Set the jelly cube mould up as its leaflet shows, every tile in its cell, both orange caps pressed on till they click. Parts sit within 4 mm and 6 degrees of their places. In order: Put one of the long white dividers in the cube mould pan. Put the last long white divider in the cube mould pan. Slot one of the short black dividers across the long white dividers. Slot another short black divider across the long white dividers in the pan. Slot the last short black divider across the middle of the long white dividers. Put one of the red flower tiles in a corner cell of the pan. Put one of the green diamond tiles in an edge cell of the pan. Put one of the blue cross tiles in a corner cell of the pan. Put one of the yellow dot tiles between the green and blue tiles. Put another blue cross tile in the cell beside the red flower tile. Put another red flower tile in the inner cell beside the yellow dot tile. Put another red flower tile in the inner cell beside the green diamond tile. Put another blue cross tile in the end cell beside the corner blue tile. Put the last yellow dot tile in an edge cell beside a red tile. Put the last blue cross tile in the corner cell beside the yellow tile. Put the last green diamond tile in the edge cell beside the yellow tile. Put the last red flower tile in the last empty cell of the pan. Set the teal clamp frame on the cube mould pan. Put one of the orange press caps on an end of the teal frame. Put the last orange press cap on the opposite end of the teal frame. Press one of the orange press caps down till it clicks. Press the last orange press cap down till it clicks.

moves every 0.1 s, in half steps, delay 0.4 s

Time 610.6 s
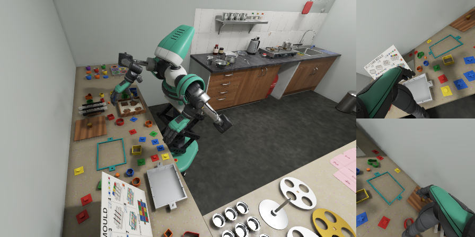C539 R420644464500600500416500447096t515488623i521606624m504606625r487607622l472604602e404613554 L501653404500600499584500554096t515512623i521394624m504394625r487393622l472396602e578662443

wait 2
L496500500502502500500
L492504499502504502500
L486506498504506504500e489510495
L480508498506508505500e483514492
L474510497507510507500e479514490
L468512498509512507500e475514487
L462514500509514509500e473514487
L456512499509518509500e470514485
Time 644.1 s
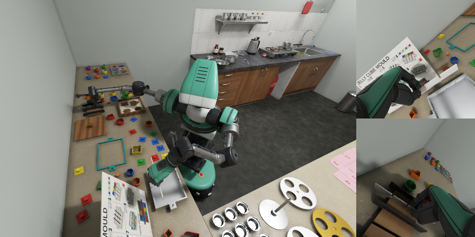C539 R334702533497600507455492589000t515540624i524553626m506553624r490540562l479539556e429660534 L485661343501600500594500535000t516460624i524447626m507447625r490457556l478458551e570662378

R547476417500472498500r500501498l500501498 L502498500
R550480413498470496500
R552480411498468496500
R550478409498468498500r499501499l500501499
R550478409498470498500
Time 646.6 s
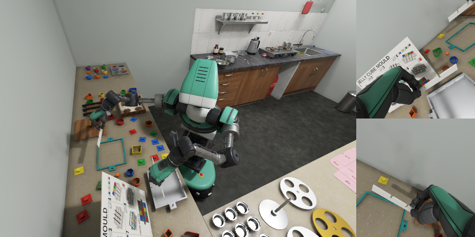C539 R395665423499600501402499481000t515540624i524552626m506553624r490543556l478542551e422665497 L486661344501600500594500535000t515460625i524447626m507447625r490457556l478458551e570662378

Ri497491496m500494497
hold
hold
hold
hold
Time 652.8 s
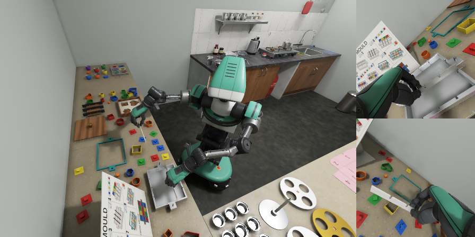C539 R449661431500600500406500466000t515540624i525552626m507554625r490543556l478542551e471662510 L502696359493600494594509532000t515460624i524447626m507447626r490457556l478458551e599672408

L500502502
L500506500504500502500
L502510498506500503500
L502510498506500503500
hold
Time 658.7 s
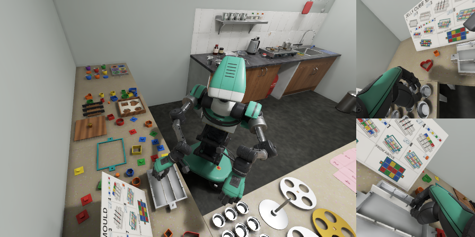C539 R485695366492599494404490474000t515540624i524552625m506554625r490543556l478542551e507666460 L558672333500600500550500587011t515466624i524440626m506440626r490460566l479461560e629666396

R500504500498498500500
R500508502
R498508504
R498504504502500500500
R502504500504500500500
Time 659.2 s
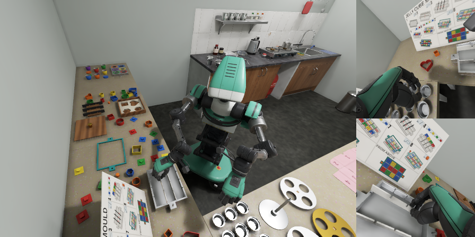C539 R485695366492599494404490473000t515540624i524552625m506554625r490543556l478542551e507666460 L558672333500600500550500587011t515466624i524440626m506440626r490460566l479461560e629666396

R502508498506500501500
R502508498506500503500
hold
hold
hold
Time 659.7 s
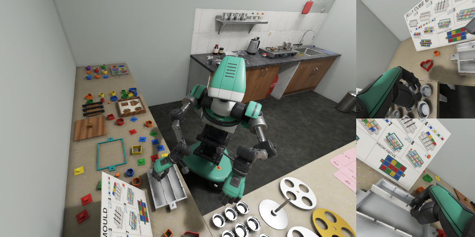C539 R485697366492600495404491472000t515540624i524552625m506554625r490543556l478542551e507667461 L558672333500600500550500587011t515466624i524440626m506440626r490460566l479461560e629666396

R500510502
R500520500
R500524500
R502522500t502511496i498493498m500494497
R500512500t501504499i499498499m500498499
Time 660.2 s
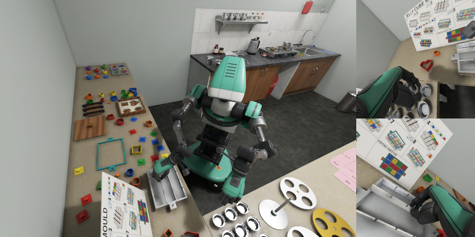C539 R485698366491600497404490472000t515540624i524552625m506554625r490543556l478542551e508667460 L558672333500600500550500587011t515466624i524440626m506440626r490460566l479461560e629666396

R500504500t500499500i500501500m500501500
Rt500499500
Rt500498500i500502500m500502500
Rt500498500i500502500m500502500
Rt500497500i500504500m500504500
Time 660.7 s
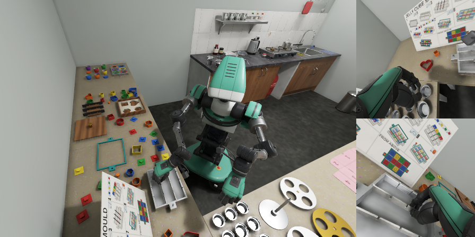C539 R485703366491600497404490472000t515539624i524552626m506554625r490543556l478542551e508670460 L558672333500600500550500587011t515466624i524440626m506440626r490460566l479461560e629666396

Ri500505500r500499502l500499501
Rr500498504l500499503
Rl500498506
R500496502t500499500m500501500r500499506
R500482502l500499502
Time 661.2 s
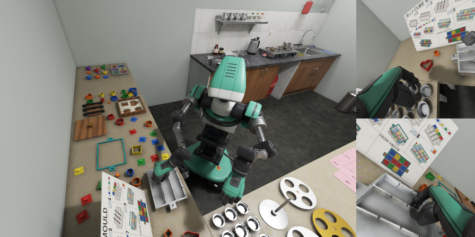C539 R485703366491600497404490472006t515536624i524556626m506558625r490543556l478542551e508670460 L558672333500600500550500587011t515466624i524440626m506440626r490460566l479461560e629666396

R500466504r500500504l501500502
R492458515500504500500e485478506
R480460532500508500500r500500502
R464476556500514500500r500500502l500500502
R453492577500518498500
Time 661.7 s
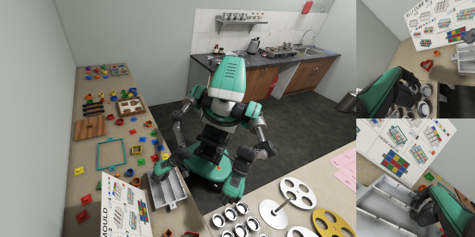C539 R485701366491600497404490472010t515534624i524559626m506560625r490541563l478539556e508669460 L558672332500600500550500587011t515466624i524440626m506440626r490460566l479461560e629666396

R446500589500520498500
R444500592502522498500l500500501
R444500592502522500500e443510562
R444498592500522500500
R443500594502522498500
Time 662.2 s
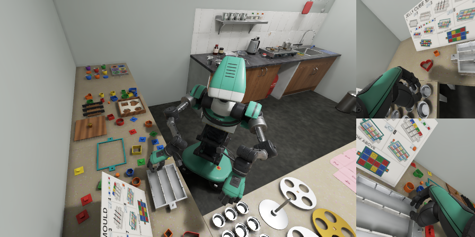C539 R477695380491600498402490483011t515534624i524559626m506560625r490541566l479539559e497669467 L558672333500600500550500587011t515466624i524440626m506440626r490460566l479461560e629667396

R443500594502524498500
R444500592502524500500e460492570
R444500592502522500500e461474576
R444498592500522498500e465472579
R444498592500522498500e474476576 Le504494498
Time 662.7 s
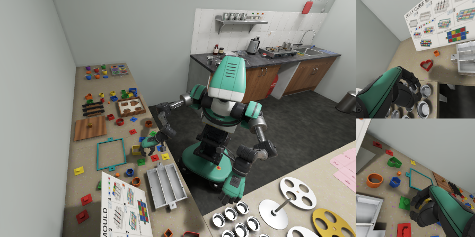C539 R461694405491600500400491504011t515534624i524559626m506560625r490541566l478539559e482673485 L558672333500600500550500587011t515466624i524440626m506440626r490460566l479461560e629666396

R444500592502522500500e480482574
R444498590500522500500e484484569
R446500593500522498500e489492567
R444498592502522498500e495496568
R444496590500522500500e497494562
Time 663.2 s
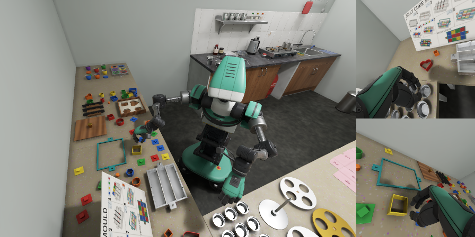C539 R446695431491600501403491525011t515534624i524559626m506560625r490541566l478539559e472668505 L558672333500600500550500587011t515466624i524440626m506440626r490460566l479461560e630666396

R446498591500522500500e500494558
R446502591502522500500e502498555
R444498590502522500500e506494555
R444498592500522500500
R446498593500522500500
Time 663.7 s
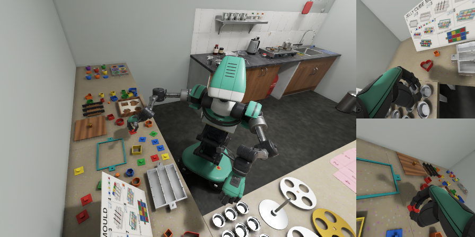C539 R430695456493600503411492544011t515534624i524559626m506560625r490541566l478539559e469665524 L558672333500600500550500587011t515466624i524440626m506440626r490460566l479461560e630666396

R446500591500522500500
R444498588500522500500
R444498590502522500500
R444498592502522500500
R446498591500522502500
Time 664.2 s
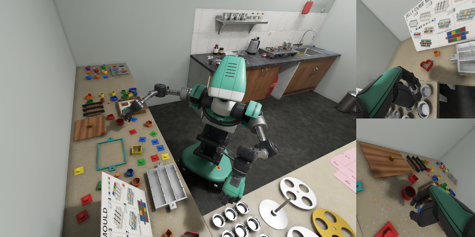C539 R415695481494600504422493562011t515534624i524559626m506560625r490541566l478539559e471664539 L558672333500600500550500587011t515466624i524440626m506440626r490460566l479461560e630666396

R446498591500522502500
R444500590500522500500
R444500590500520500500
R446498587500520502500
R451498579502520502500
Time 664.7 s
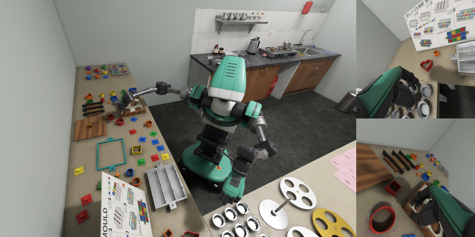C539 R399694506495600505436493577011t515534624i524559626m506560625r490541566l478539559e473664547 L558672333500600500550500587011t515466624i524440626m506440626r490460566l479461560e630666396

R463498558502514502500
R478498536500508502500
R490498517
hold
R500500500502500500500
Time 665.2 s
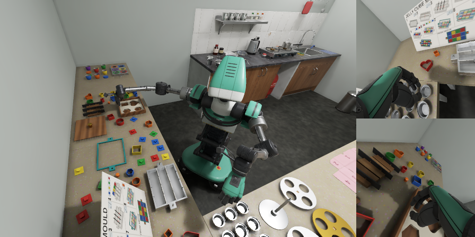C539 R385695529497600506452493588011t515534624i524559626m506560625r490541566l478539559e473663546 L558672333500600500550500587011t515466624i524440626m506440626r490460566l479461560e630666396

hold
hold
hold
B503494500
R500498500 B509483500
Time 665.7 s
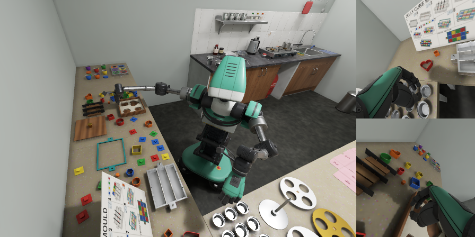C539 R383695533497600507454493589011t515534624i524559626m506560625r490541566l478539559e472664545 L558672333500600500550500587011t515466624i524440626m506440626r490460566l479461560e630666396

B515471499
B521460498
B525453498
B527448499
B528446499
B528447499
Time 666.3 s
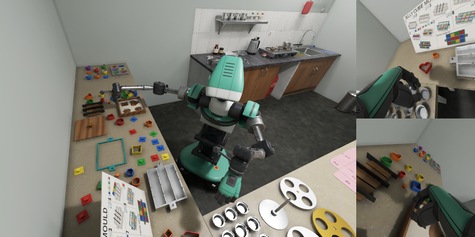C539 R376693533496600507454492589011t515534624i524559626m506560625r490541566l478539559e465663545 L551672333499600500550501587011t515466624i524440626m506440626r490460566l479461560e622666397

B526451498
B522457498
B518465499
B513476500
B507488500
